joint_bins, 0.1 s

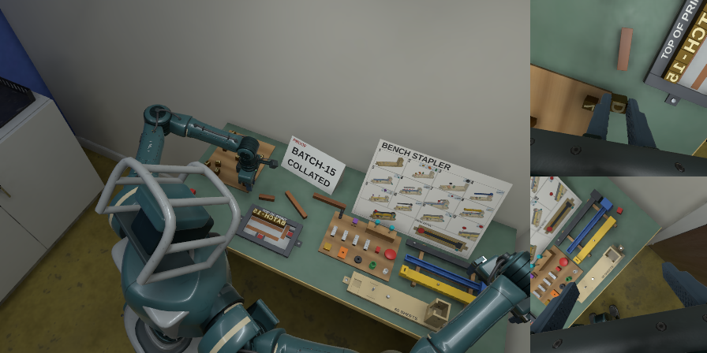R joints 125 55 -97 53 -90 102 -172, 530 -517 384, 29 -5 -96, -20 -98 -1, 110. L joints 96 53 -105 110 89 -78 -1, 431 230 78, 1 0 -100, -84 -54 -1, 21. Torso joints 353. Base. Camera -37 -395 1203, 38 45 -81, 76 -65 1

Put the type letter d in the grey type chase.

128 129 128 129 128 128 129 255 126 119 129 139 124 128 141 0 129 128 128 128
